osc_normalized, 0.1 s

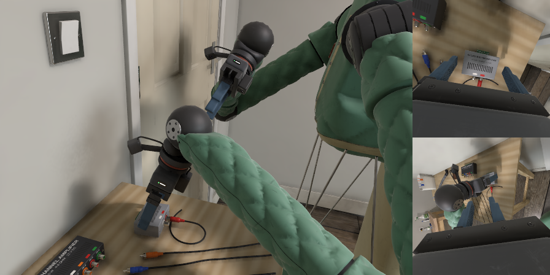R 411 334 236, 29 66 -69, 21 -75 -63, 34. L 488 480 48, 36 5 -93, 13 -99 0, 102. Camera 223 994 473, 26 -88 -41, -95 -31 5

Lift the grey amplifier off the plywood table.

[0.000, 0.000, 0.000, 0.000, 0.000, 0.000, 0.38, 0.014, 0.000, -0.042, 0.000, 0.000, 0.000, -0.85]
